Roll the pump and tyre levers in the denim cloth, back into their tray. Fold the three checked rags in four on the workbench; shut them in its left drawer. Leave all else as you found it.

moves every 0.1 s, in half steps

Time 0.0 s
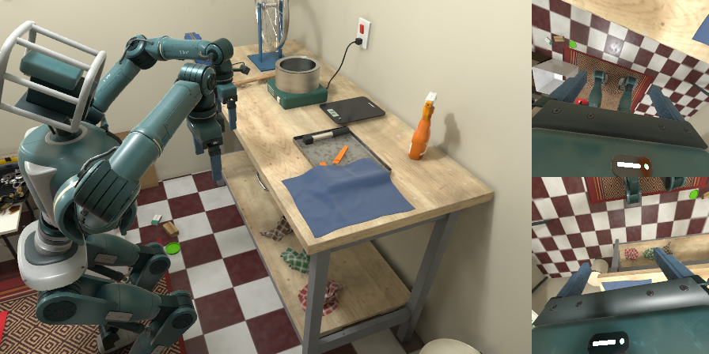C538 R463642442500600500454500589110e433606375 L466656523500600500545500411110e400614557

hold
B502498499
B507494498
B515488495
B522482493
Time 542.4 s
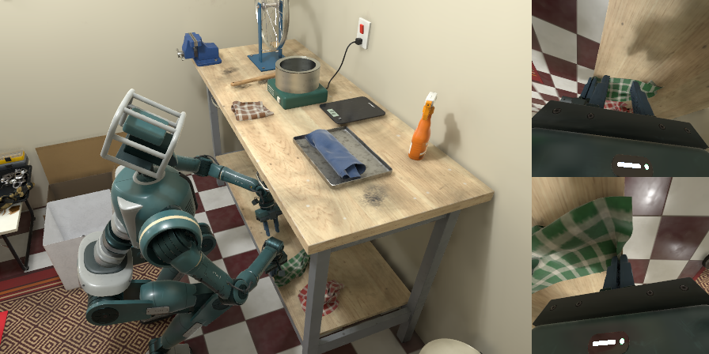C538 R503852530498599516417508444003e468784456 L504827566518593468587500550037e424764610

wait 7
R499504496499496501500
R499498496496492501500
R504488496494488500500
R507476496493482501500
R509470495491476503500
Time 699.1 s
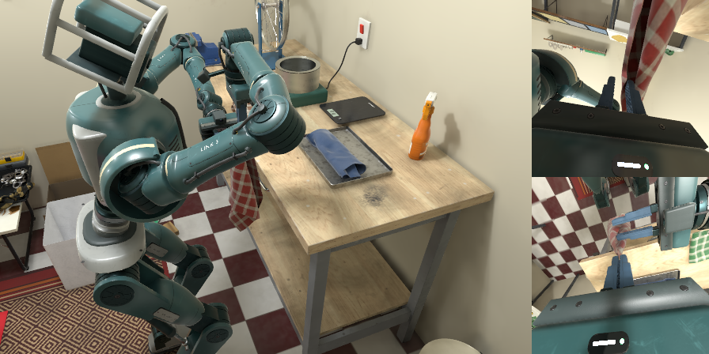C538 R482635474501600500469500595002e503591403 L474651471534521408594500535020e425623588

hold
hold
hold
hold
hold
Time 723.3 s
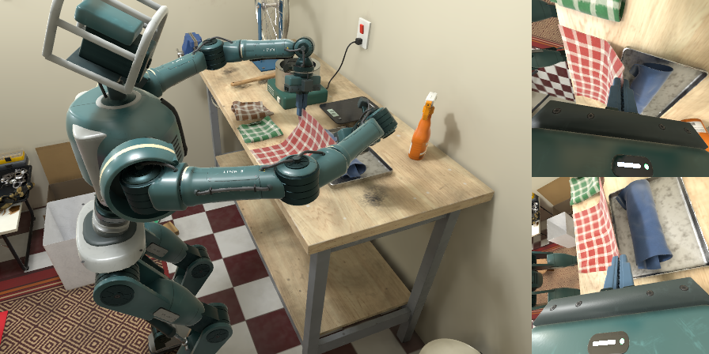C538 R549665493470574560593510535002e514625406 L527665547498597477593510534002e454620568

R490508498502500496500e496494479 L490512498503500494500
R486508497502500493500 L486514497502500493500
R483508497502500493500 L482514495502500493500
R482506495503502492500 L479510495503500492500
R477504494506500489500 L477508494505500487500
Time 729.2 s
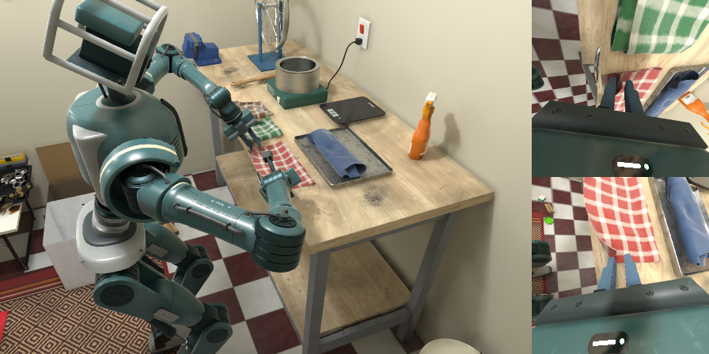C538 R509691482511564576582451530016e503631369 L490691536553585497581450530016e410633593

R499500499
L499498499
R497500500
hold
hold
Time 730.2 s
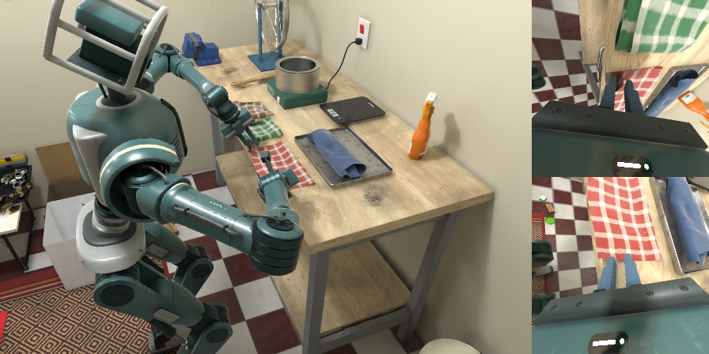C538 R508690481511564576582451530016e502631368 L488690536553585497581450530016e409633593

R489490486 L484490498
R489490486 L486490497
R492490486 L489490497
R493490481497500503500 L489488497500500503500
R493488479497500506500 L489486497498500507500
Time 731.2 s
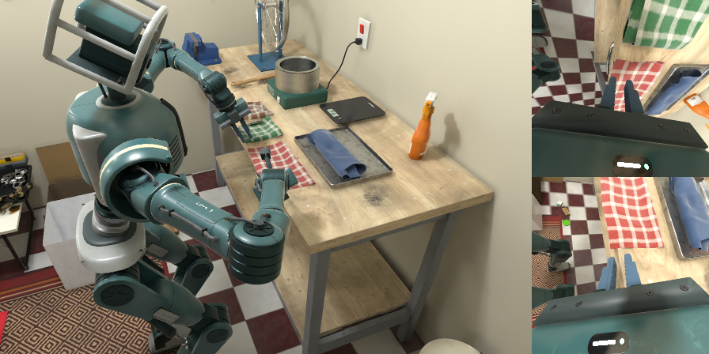C538 R504682469503569573587462532016e494623358 L482681534543590493587461532016e407628593

R498486480497500508500 L497484497496500510500
R497490486498500507500 L499488499498500507500
R499494493498500504500 L499492499498500504500
R499498496
hold
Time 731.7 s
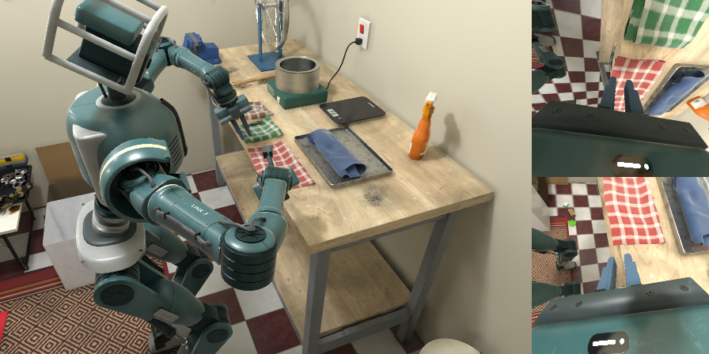C538 R503680466501570572589466532016e491623355 L481679534538592492588466532016e408627593

hold
hold
R500500492496500501500 L501500499501504501540
R500500480490502501500 L506500497504508502540
R501498460483506502500 L513498493504516502540
R500498445476510504500 L519498490506524503540e527490493
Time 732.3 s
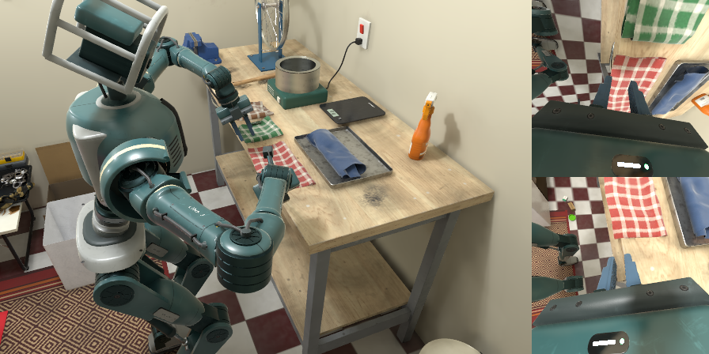C538 R503680461501575566590470533016e489623352 L483678533537593491591466526035e411626593

R498498435472512505500 L521496488507528504540e536488491
R500498428467512506500 L524496488508532506540e536486491
R497496425465512506500e478494483 L524498488508532506537
R497496422465512506500e479494484 L526496486510532504500
R496502421466512505500e478500483 L524496488508532503500
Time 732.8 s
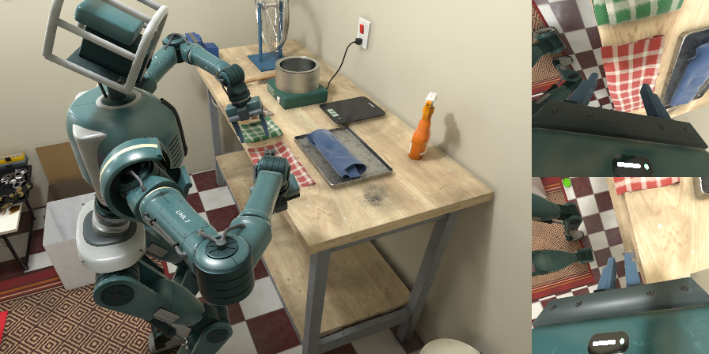C538 R503679443503590543594482530016e482622347 L488678530530595489595470499075e421623590

R493512418466512505500e478508483 L524498488508534506500
R486522413466512505500 L524496488508534506500
R483528411467512506500 L526496486507532504500
R482530415470510506500 L524498488508532506500
R485526423472510505500 L524500488510532504500
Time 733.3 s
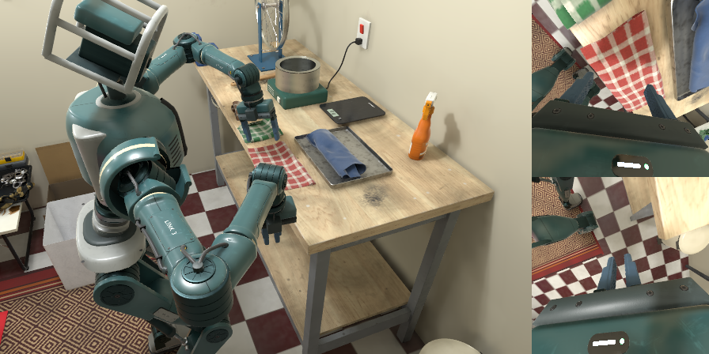C538 R499685418501599512598496522016e473627341 L496677526520597489590477463090e431621585

R488518445479508504500 L526502484508532503500
R492512466486504503500 L527504482508532503500
R498506483 L529510478508532506500
L530516474508532506500
L530518471510532504500
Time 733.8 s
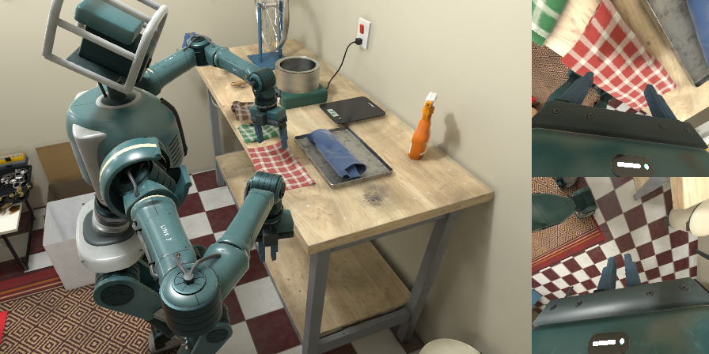C538 R498687409500600500598500518016e470629339 L503678521513599491577484438090e443621578

L532518472510532504500
L532516472508532506500
L532516472507532504500
L530518474508532503500
L529518475510532504500
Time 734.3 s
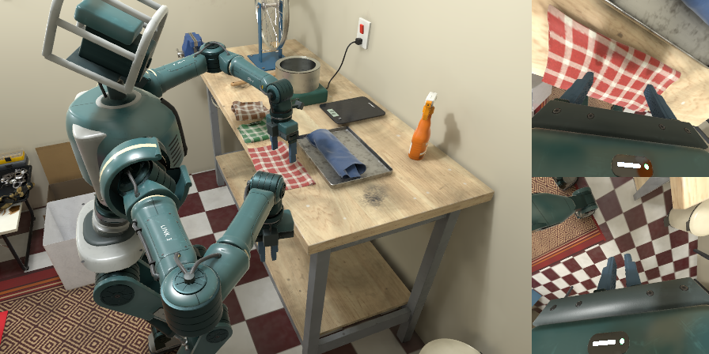C538 R498687409500600500598500518016e470629339 L512684512506600497551495414090e455623567

L527518477507530504500
L524520479506526503500
L514522486504516502500
L509524492
L504522496
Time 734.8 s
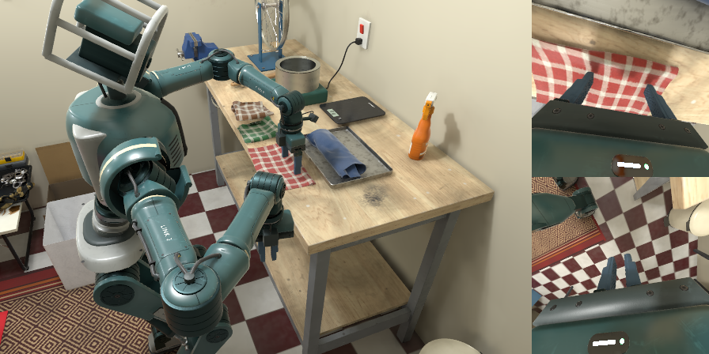C538 R498687409500600500598500518016e470629339 L517689508503600501534500406090e462626559

L501520499
L500514500
L500508500
hold
hold
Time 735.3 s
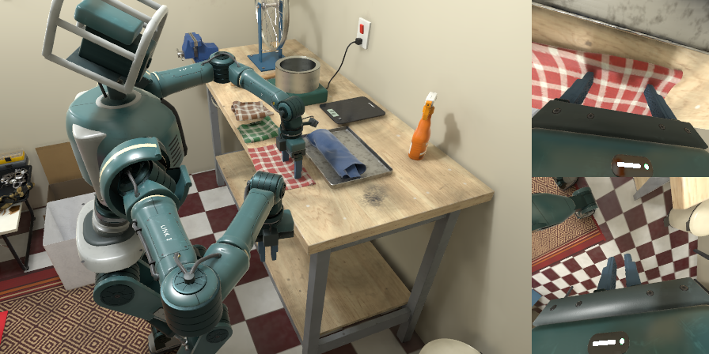C538 R498687409500600500598500518016e470629339 L518693507503600501534500406090e462628558

L500500500
hold
hold
L500502500
L500504500
L500504500
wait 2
L500502500
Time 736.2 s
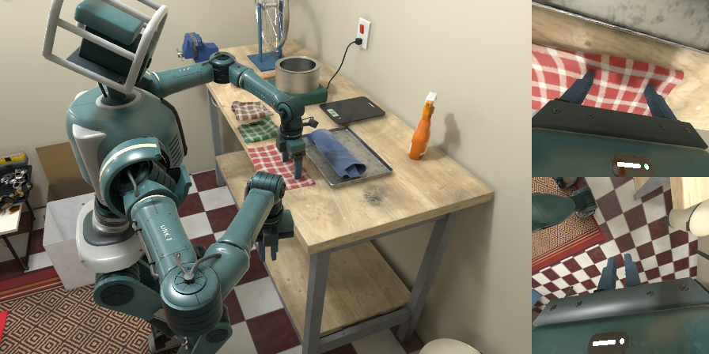C538 R498687409500600500598500518016e470629339 L518694508503600501534500406090e462628558

L500504500
hold
L500502500
hold
hold
L500504500
L500506500
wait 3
L503506500
L504504502
L506504503
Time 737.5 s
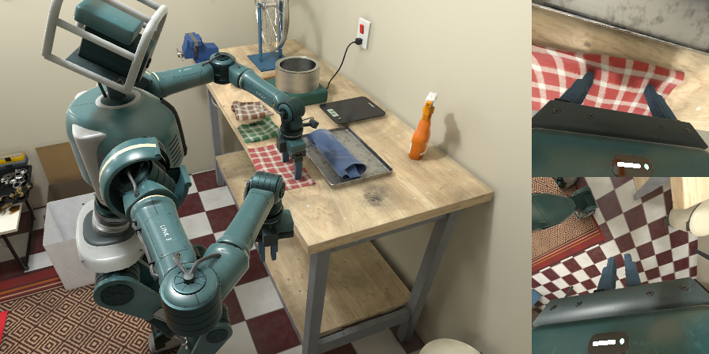C538 R498687409500600500598500518016e470629339 L518694508503600501534500406090e462628558

L508504503
L508502503
L510502504
L510502504
L510502504
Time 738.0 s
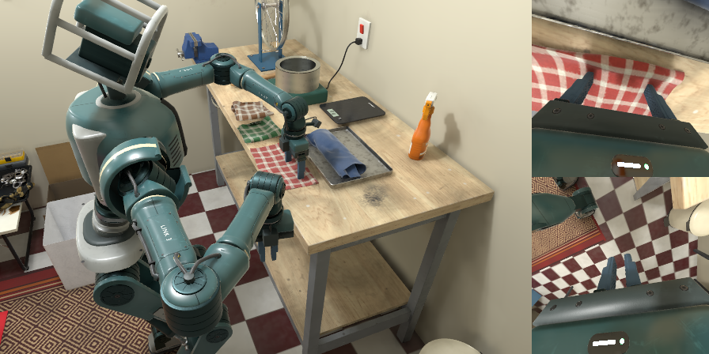C538 R498687409500600500598500518016e470629339 L520694508503600501534500406090e463629557

L510504504
L510504504
L508502503
hold
L504504502
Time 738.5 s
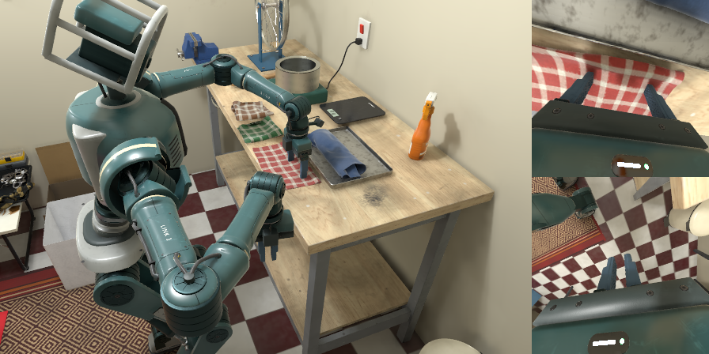C538 R498687409500600500598500518016e470629339 L522694509503600501534500406090e463629556

hold
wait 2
L500500500
L500496500
L500488500
L499482499
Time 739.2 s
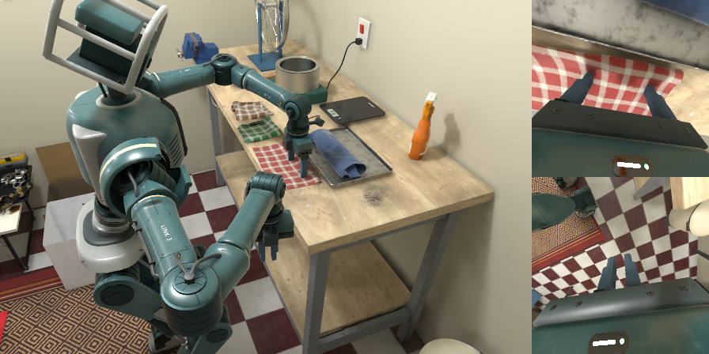C538 R498687409500600500598500518016e470629339 L523693509503600501534500406090e464628556

L500478494
L499478487
L496482476503500500500
L494488465504500499500
L495492460504500499500
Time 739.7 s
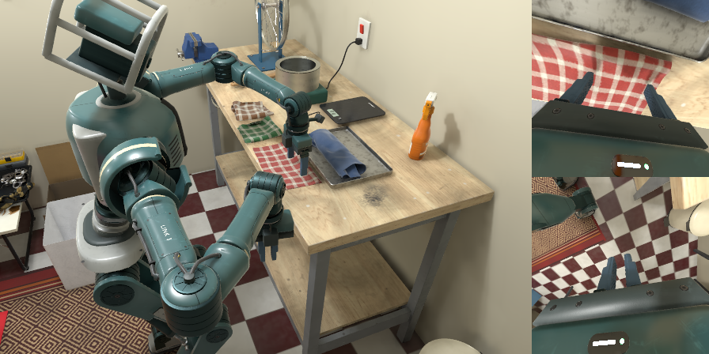C538 R498687409500600500598500518016e470629339 L522688505503600503534501406090e465625554

L494492459504500499500
L494492462
L494492462503500500500
L495492463504500499500
L495494469
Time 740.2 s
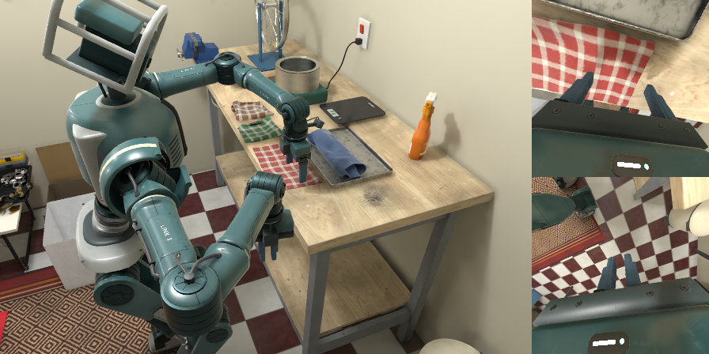C538 R498687409500600500598500518016e470629339 L520686494504600506535504406090e468624546

L495496477503500500500
L497498486
L500500494
hold
L500500500
hold
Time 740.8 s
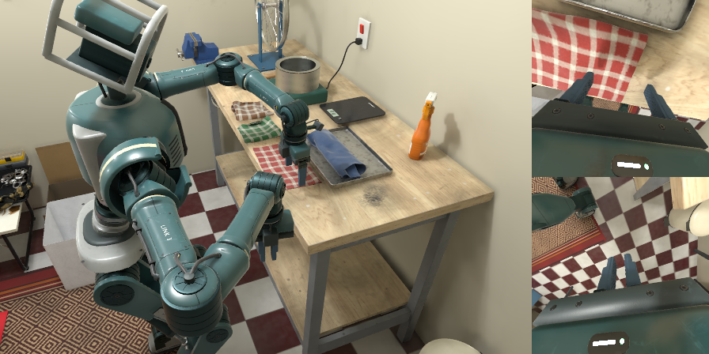C538 R498687409500600500598500518016e470629339 L519685490505600508535506406090e469623543

L500500500500500500460
L500500500500500500460
L501502499500500500460
L504506499500500500465
L506510500
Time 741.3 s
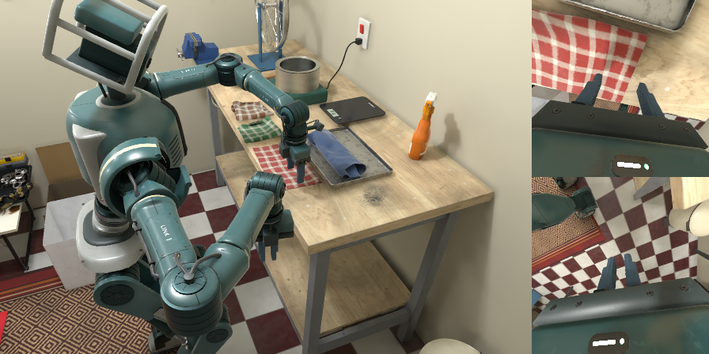C538 R498687409500600500598500518016e470629339 L520686490504600508535506406057e470623543

L506512500
L506512500
L506512500
L506512500
L506512500
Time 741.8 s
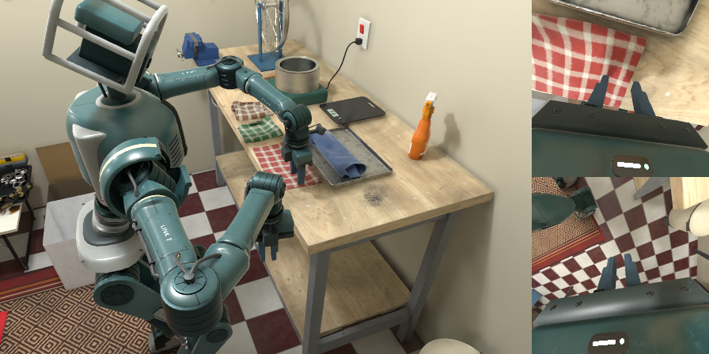C538 R498687409500600500598500518016e470629339 L521689490504600508535506406040e470625542

L506512500
L506512500
L503512500
L500512500
L500512500
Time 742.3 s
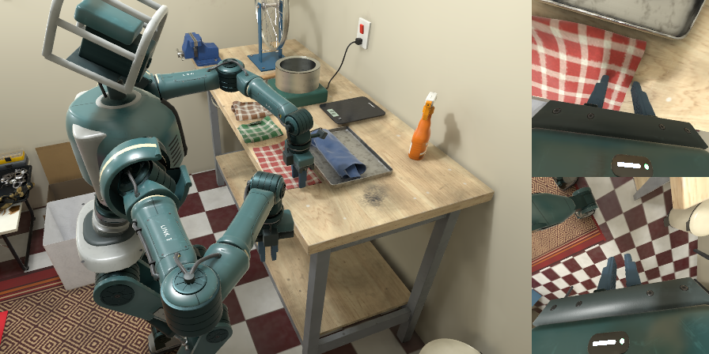C538 R498687409500600500598500518016e470629339 L522692490504600508535506406040e470627541

L500508500
hold
L500502500
hold
hold
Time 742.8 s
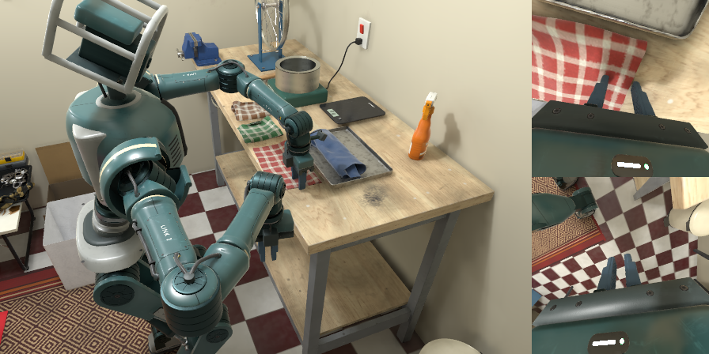C538 R498687409500600500598500518016e470629339 L523694490505600508535506406040e471628541

hold
L500502500
L500506500
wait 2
L500504500500500500495
hold
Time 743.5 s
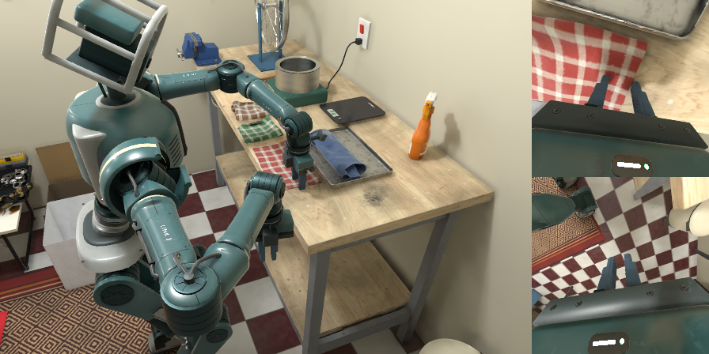C538 R498687409500600500598500518016e470629339 L523694489505600507535505406036e470628541

hold
L499502501500500500495
hold
L500502500500500500495
hold
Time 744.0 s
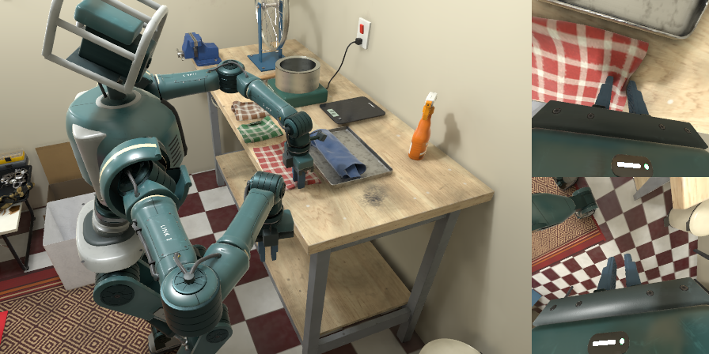C538 R498687409500600500598500518016e470629339 L523694490505600507535505406026e470628541

L500502500500500500495
hold
L500502500500500500495
hold
L500502500500500500495
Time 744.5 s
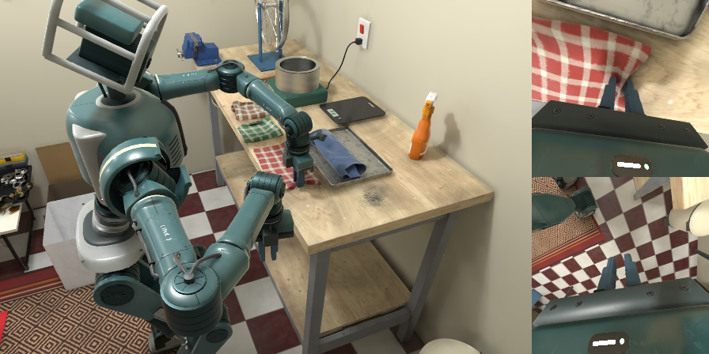C538 R498687409500600500598500518016e470629339 L522694490505600508535505406012e470628541

hold
L501504499500500500497
hold
L500504500499500501497
hold
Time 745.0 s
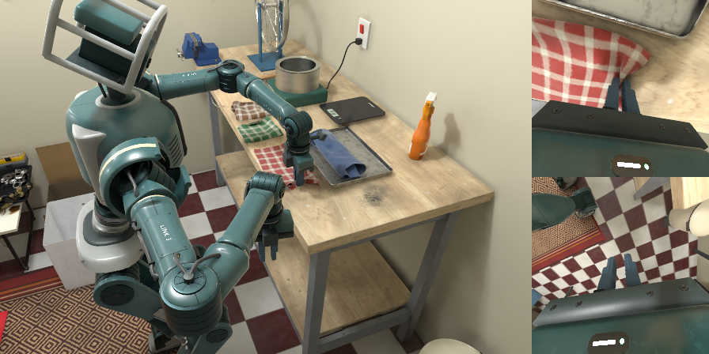C538 R498687409500600500598500518016e470629339 L522694490505600507535505406007e470628541

hold
hold
L500506500500500500497
hold
hold
hold
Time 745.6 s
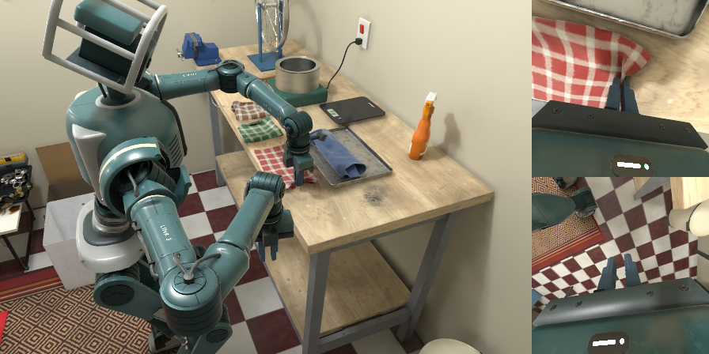C538 R498687409500600500598500518016e470629339 L522694490505600508535505406004e470628541

hold
L501504501500500500505
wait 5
L501500501
L500496503496500498500
L500484506492500497500
L497474508492500497500
L497470508490500496500
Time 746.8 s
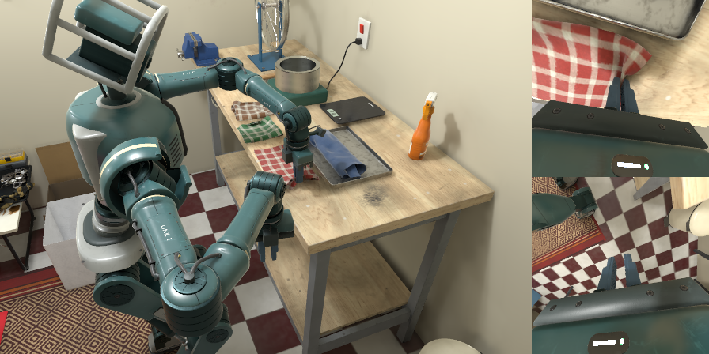C538 R498687409500600500598500518016e470629339 L522691491506600503535501406004e469627545

L496468510487500495500
L494468514487500495500
L493470515487500495500e479486536
L494474517483500494500
L492476521480500494500
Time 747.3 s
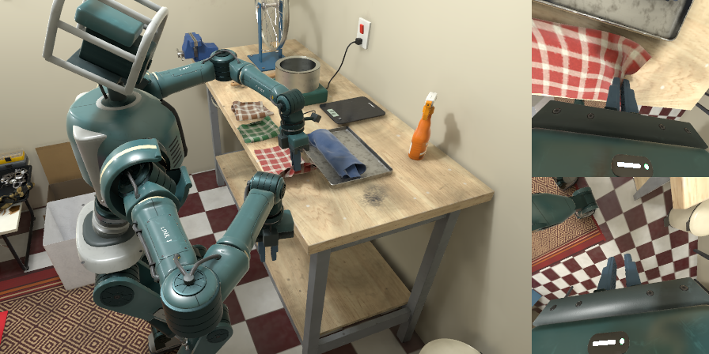C538 R498688409500600500598500518016e470630339 L521683494511599492534489407004e463624556

L491478522480500494500
L490480524480500494500
L490484524483500494500
L491484525482500493500
L490486527480500494500
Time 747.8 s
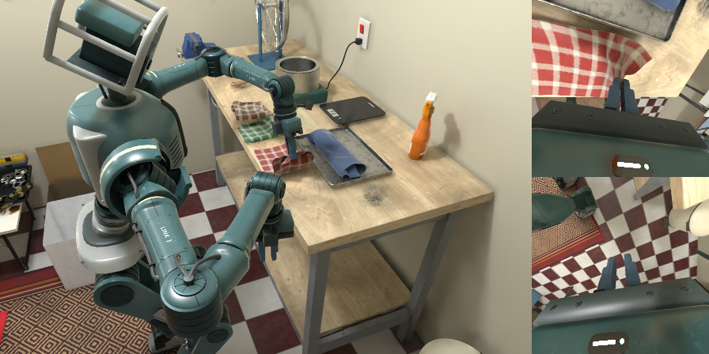C538 R498687409500600500598500518016e470630339 L518677501518594473533468411004e454627569

L490488527480500494500
L490490527482500493500
L488492528482500493500
L488494528480500494500
L489496529480500494500
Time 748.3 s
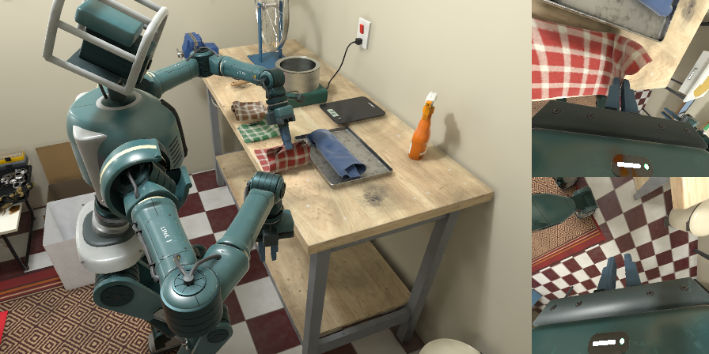C538 R498687409500600500598500518016e470630339 L515674508523587457530452418004e442632579

L489500529482500493500
L488502528483500494500
L488504528485500495500
L487508529487500495500
L488510531487500495500
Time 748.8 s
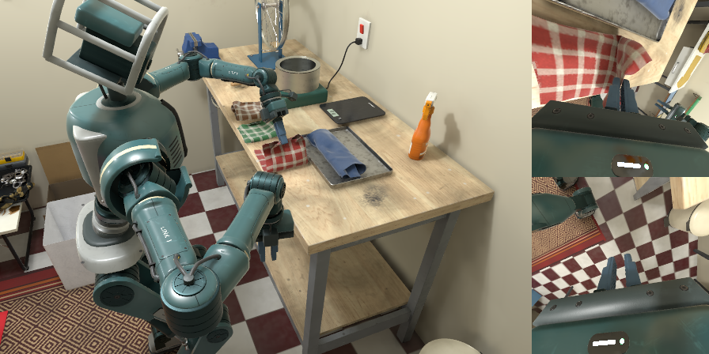C538 R498687409500600500598500518016e470630339 L512675516528578444527438427004e431638586

L489510529489500497500
L491512528487500495500
L490514527487500495500e464510512
L488518528
L490520527500500500500
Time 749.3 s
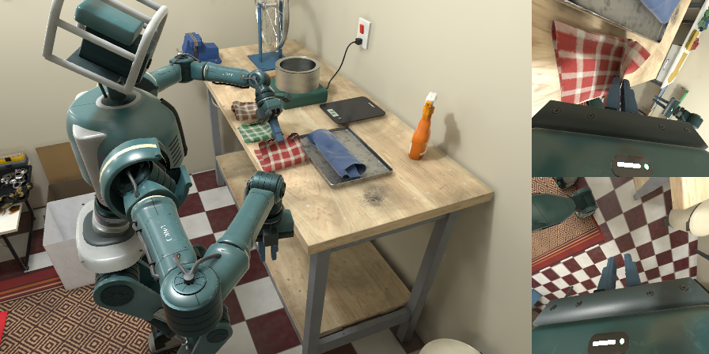C538 R498687409500600500598500518016e470629339 L509678524531570436524429434004e422641589

L491524525504500502500
L490526524506500503500
L491526520506500503500
L495522515507500502500
L497518511507500502500
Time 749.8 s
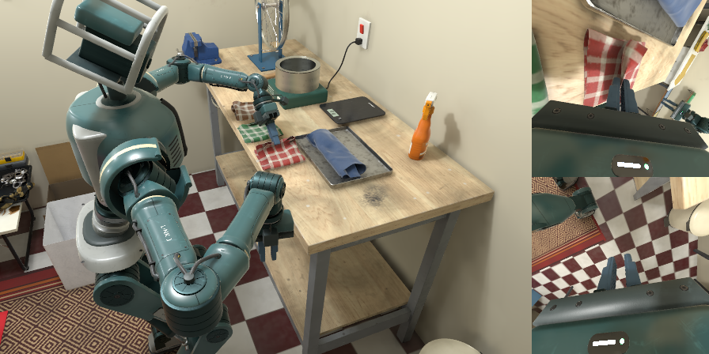C538 R498687409500600500598500518016e470629339 L507685531530574439525433431004e419643590

L497516508506500503500
L496516507506500503500
L497516506507500502500
L498512504507500502500
L500506503504500502500
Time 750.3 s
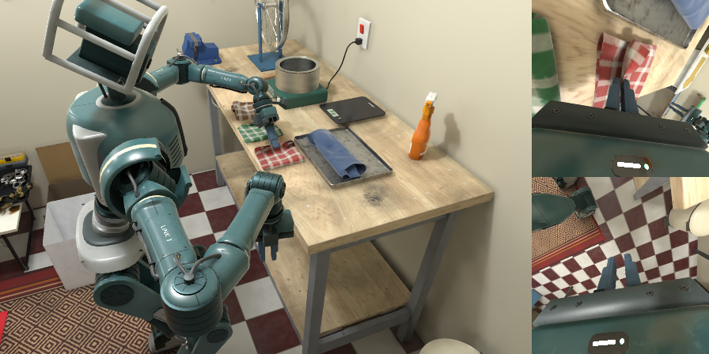C538 R498687409500600500598500518016e470629339 L506689533528577443527437427004e420643590

hold
hold
hold
L500500500500500500512
hold
L499498501
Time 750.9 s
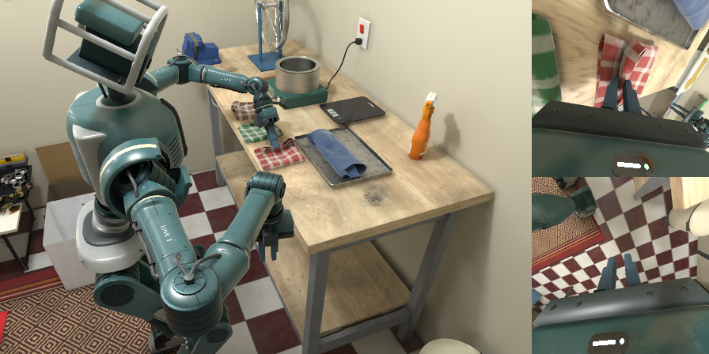C538 R498687409500600500598500518016e470629339 L506690533528578444527438426011e420643590

hold
hold
L500500503
hold
hold
L499500501
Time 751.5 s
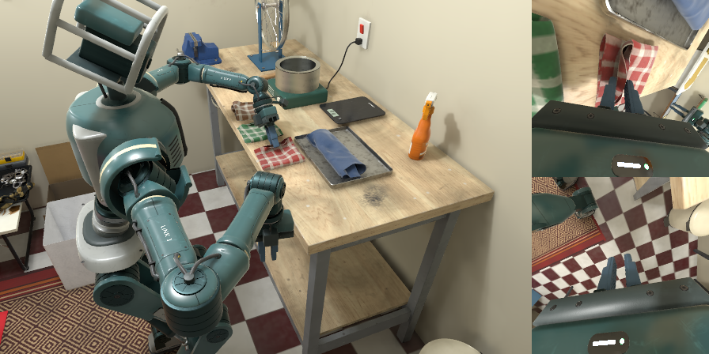C538 R498687409500600500598500518016e470629339 L506689534528578444527438426016e419643590

hold
hold
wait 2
L498498504501500501500
L497498508
L495496513503500500500
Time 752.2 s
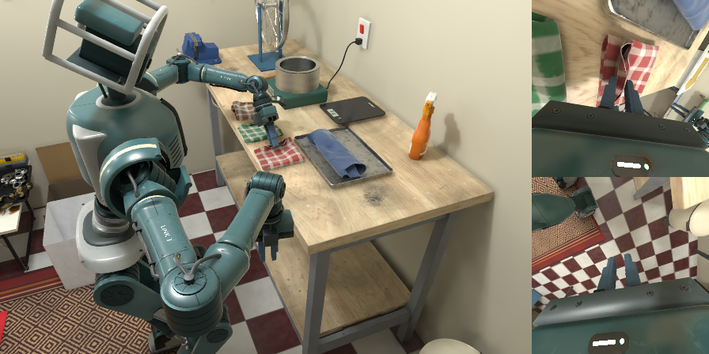C538 R498687409500600500598500518016e470629339 L505689535527579445527439426016e419642590

L495496515503500500500
L495496515503500500500
L493494515504500502500
L493490515504500502500
L491484517507500504500
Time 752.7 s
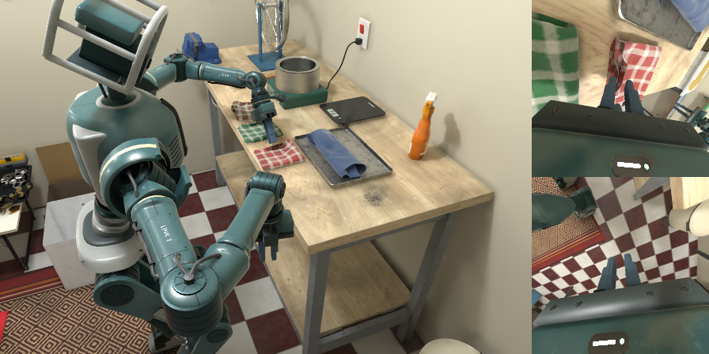C538 R498687409500600500598500518016e470629339 L503687539527581448528441424016e417641591

L487478518511500506500
L486474517513500505500
L486472514513500505500
L487474512513500505500
L488478511513500505500
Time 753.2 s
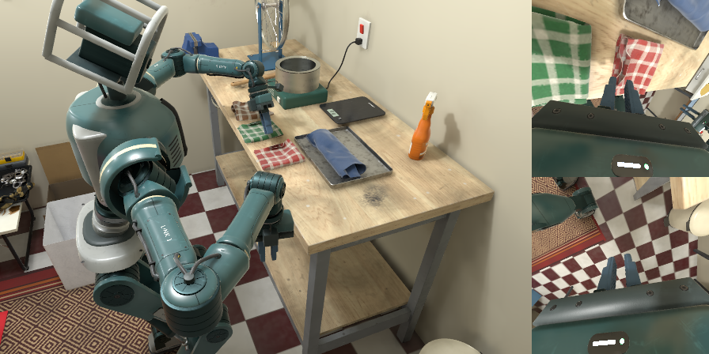C538 R498687409500600500598500518016e470629339 L500680544523587457530452418016e416636592

L493484507508500503500
L496490504504500502500
hold
hold
L500500500
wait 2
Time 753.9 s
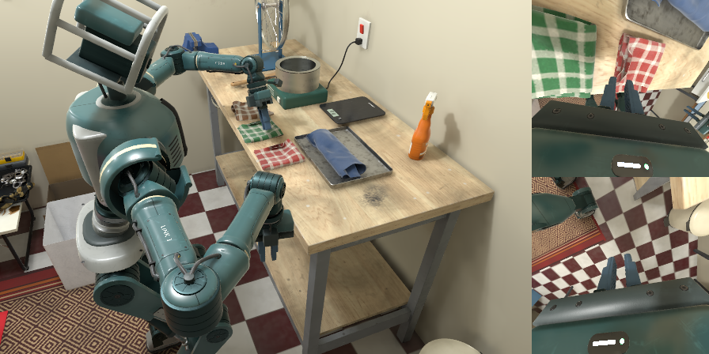C538 R498687409500600500598500518016e470629339 L499678545522590461531456416016e416635592

B498503500
B496507500
R499500501 B493512500
B489517500
B486521500
